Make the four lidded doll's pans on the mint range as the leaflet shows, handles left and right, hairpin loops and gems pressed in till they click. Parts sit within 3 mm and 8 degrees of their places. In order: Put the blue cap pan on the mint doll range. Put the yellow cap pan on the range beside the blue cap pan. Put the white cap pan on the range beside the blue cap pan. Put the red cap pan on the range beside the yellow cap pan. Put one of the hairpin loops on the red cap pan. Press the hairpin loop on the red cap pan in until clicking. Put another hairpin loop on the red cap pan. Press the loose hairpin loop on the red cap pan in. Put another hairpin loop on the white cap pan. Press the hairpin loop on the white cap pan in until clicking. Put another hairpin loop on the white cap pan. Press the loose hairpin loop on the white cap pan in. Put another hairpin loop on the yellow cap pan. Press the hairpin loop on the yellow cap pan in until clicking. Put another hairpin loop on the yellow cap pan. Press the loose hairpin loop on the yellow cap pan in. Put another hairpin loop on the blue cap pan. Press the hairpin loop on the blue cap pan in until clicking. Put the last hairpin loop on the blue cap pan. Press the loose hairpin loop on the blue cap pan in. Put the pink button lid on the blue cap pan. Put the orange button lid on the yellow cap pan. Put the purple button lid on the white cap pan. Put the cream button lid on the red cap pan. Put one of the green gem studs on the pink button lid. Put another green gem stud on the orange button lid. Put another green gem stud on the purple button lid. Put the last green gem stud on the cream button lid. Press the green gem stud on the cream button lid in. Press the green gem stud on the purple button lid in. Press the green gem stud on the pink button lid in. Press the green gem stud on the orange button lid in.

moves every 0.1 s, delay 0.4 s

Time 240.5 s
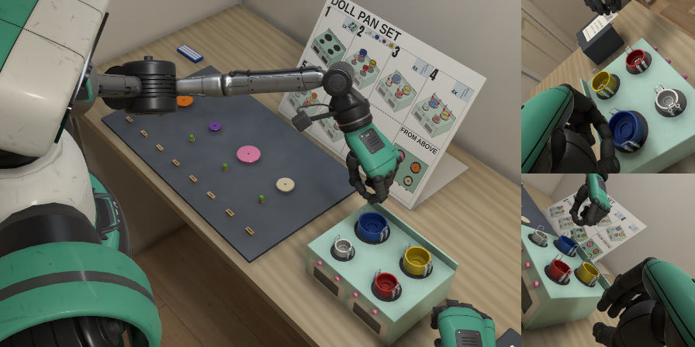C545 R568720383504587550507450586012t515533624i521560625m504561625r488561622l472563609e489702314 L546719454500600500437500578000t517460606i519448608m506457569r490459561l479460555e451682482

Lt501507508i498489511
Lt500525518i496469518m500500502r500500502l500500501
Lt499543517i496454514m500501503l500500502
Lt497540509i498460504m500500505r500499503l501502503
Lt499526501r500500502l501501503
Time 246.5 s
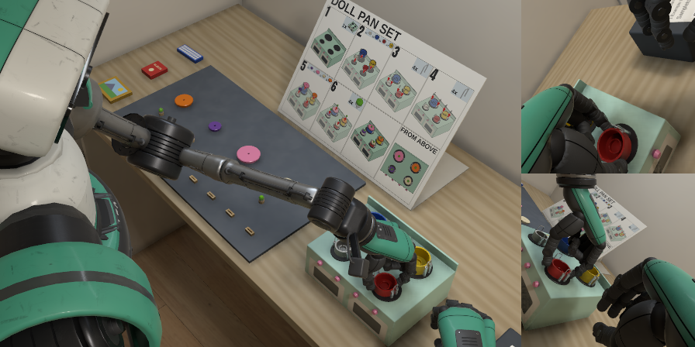C545 R568720383504587550507450586012t515533624i521560625m504561625r488561622l472563609e489702314 L552730416500600500401500485020t515478624i515431625m507456567r490460559l479460554e457695458

hold
hold
L501501500r499499499l500499499
L501502501500501500500
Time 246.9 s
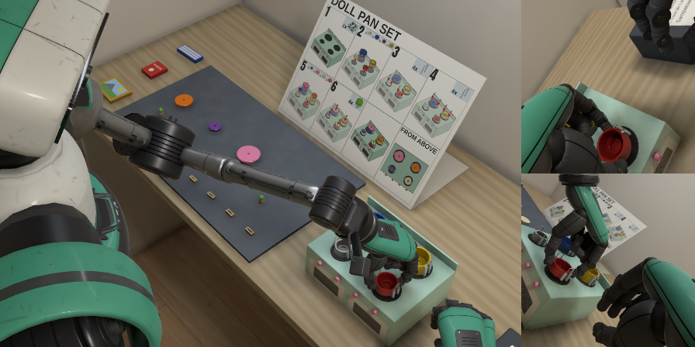C545 R568720383504587550507450586012t515533624i521560625m504561625r488561622l472563609e489702314 L553729415500600500401500486020t515478624i515431625m507456564r490459557l478459552e458695458

L501503501
L500503500t501493499i501507499
Lt500498500i500502500
Lt500501500i500499500
L500500500t500501500i500499500
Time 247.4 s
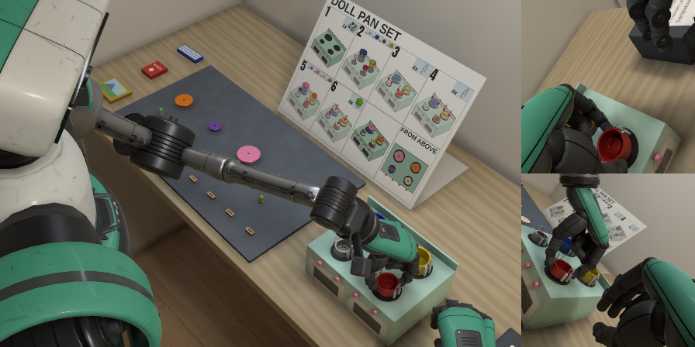C545 R568720383504587550507450586012t515533624i521560625m504561625r488561622l472563609e489702314 L553730416500600500401500487020t515478624i515431625m507455563r490458556l478458551e458695458

Lt500502500i500498500
Lt500502500i500498500
Lt500505500i500494500m500500502r500501502l500501501
Lt500504500m500501506l500501502
Lt500502500r500502506l501502505
Lm500500506l501501503
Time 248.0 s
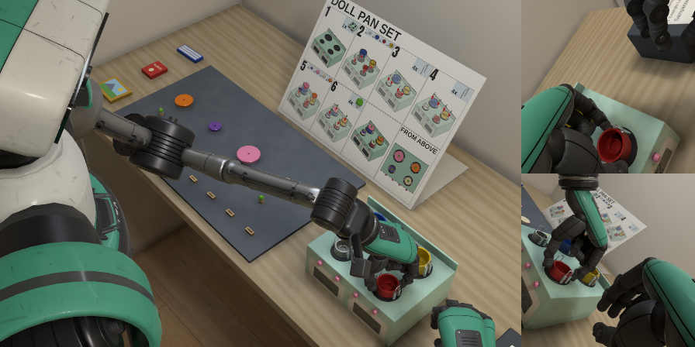C545 R568720383504587550507450586012t515533624i521560625m504561625r488561622l472563609e489702314 L553731416500600500401500487023t515480625i515429626m507455563r490458556l478458551e458695458

Lm500500506l501501505
Lr500500502l501501504
Lr500500502
Lm500500501r500500502l500500502
